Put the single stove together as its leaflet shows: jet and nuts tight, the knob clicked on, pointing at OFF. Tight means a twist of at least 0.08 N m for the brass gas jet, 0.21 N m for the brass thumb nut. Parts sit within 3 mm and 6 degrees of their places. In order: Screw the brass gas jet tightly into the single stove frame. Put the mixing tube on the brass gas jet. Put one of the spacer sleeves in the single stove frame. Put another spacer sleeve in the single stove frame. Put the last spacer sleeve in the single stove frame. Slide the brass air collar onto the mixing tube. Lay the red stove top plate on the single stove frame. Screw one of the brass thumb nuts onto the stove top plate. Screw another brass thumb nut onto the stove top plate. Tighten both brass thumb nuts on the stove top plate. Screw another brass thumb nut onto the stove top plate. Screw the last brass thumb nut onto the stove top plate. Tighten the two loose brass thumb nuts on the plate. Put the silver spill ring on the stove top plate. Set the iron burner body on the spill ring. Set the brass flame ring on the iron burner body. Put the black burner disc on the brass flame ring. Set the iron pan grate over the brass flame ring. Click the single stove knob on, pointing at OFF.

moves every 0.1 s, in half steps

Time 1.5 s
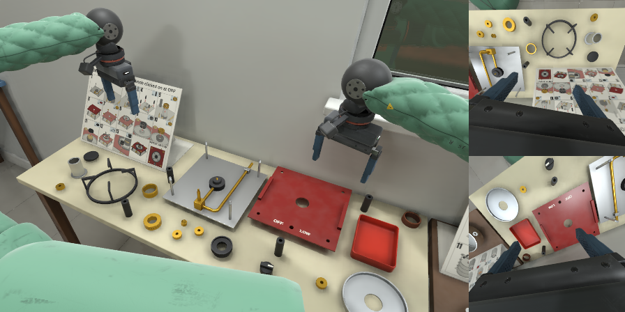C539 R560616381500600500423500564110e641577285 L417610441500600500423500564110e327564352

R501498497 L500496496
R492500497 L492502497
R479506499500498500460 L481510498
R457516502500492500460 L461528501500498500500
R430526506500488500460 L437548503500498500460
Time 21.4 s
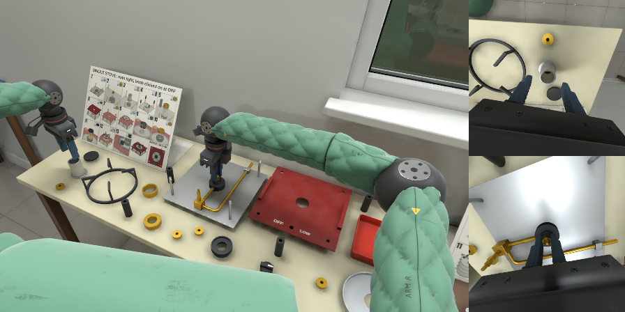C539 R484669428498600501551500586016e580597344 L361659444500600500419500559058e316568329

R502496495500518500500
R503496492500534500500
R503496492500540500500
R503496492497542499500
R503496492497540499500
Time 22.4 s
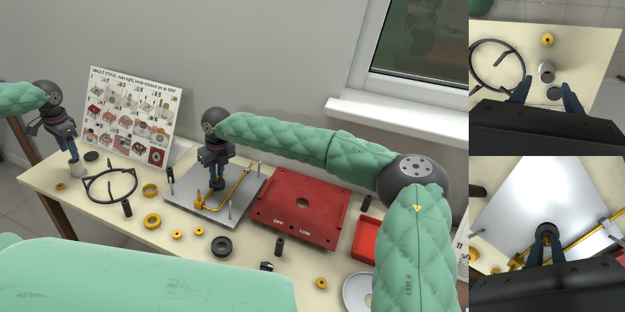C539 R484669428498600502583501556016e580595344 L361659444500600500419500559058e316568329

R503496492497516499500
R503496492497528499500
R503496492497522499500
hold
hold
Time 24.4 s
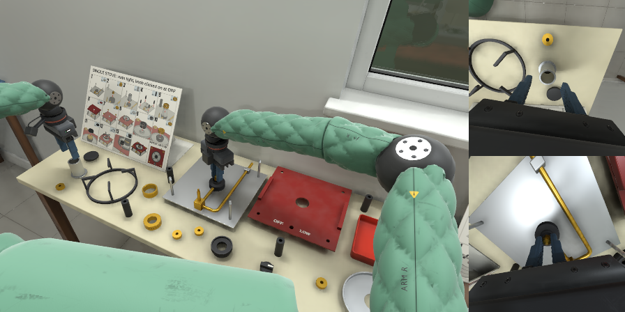C539 R485669428499600501556502417016e575582342 L361659444500600500419500559058e316568329

R499496494498612501500
R499496494498612501500
R499496494498598501513
R499496494498522501500
R499494494500438500500
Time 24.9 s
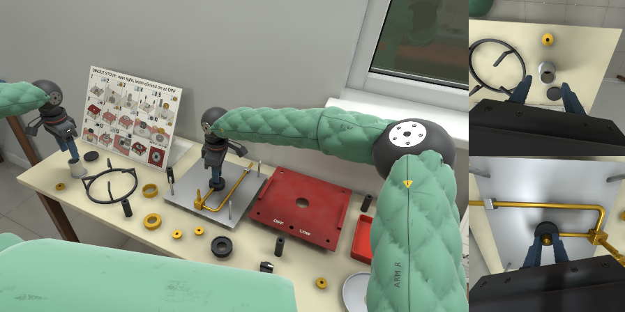C539 R484669428499600501484501401029e571574341 L361659444500600500419500559058e316568329

R501496497502398499500
R501498497501390497500
R501498497501392497500
R499496498502388499500
R499496498502390499500
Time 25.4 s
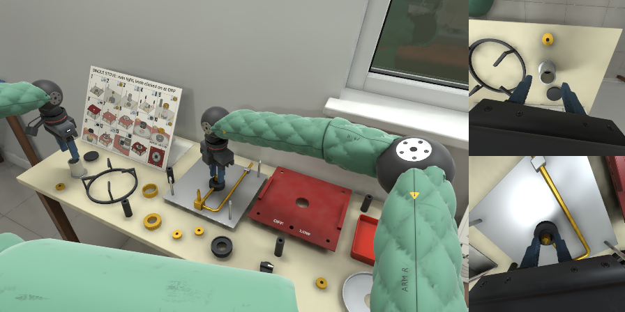C539 R485669428499600501566501425029e576584343 L361659444500600500419500559058e316568329

R501496497502392499500
R500498496502390499500
R498498496502392499500
R498498496502390499500
R499496498502390499500
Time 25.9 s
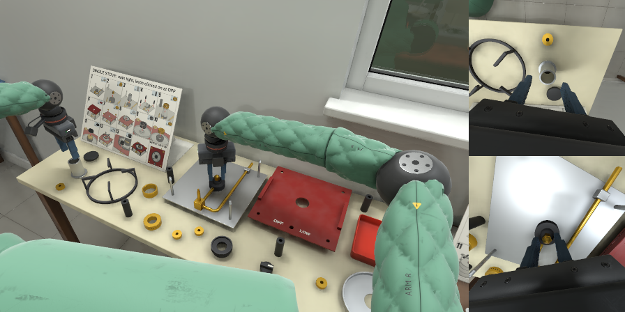C539 R484669428499600501597501526029e579593344 L361659444500600500419500559058e316568329

R501498497502388499500
R501498497502390499500
R501496497502390499500
R501496497502396499500
R501496497502420499500
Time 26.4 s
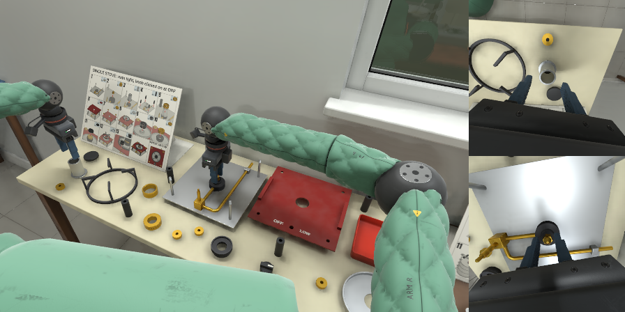C539 R485669428499600501537500593029e581599344 L361659444500600500419500559058e316568329

R501498497502446499500
R501498497500462500500
R501496497500464500500
R499496498500464500500
R499496498502460499500
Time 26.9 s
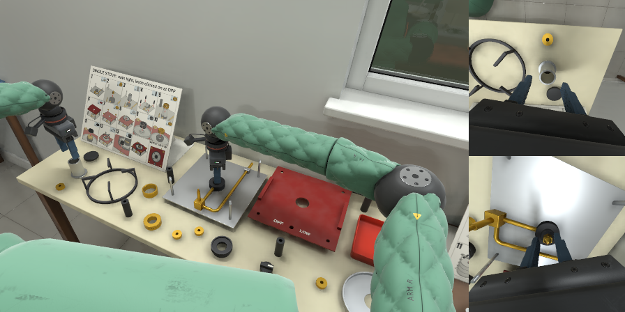C539 R485669428499600500487499599029e581601345 L361659444500600500419500559058e316568329

R499496498502434499500
R501496497502406499500e490518507
R501498497502394499500
R501498497502392499500
R500498496502390499500
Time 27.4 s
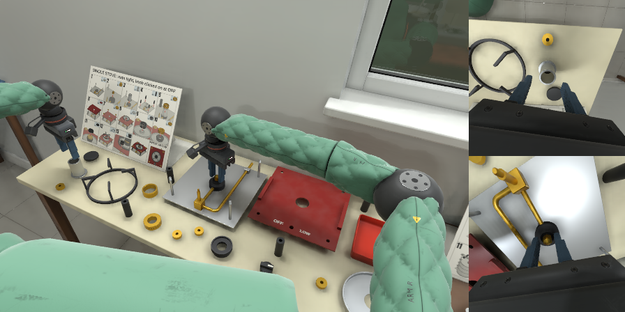C539 R485669428499600501418498558029e582605345 L361659444500600500419500559058e316568329

R500496496502390499500
R501496497502390499500
R499496498502392499500
R499498498501392497500
R501498497501406497484
